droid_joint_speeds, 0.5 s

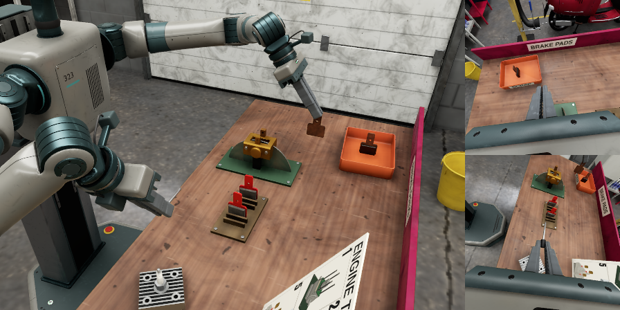R joints 62 67 -30 105 -73 96 -50, 560 -376 183, 22 53 -82, 97 -9 21, 11. L joints 94 28 -76 92 63 -87 58, 784 118 178, 58 -4 -81, -6 -100 0, 3. Torso joints 628. Base. Camera 862 -876 695, -25 79 -56, 95 31 0

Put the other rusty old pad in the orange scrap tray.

[0.00, 0.00, 0.00, 0.00, 0.00, 0.00, 0.00, 1.00, -0.05, -0.21, 0.00, -0.94, 0.00, 0.38, -0.62, 1.00, 0.000, 0.000, 0.000, 0.000]
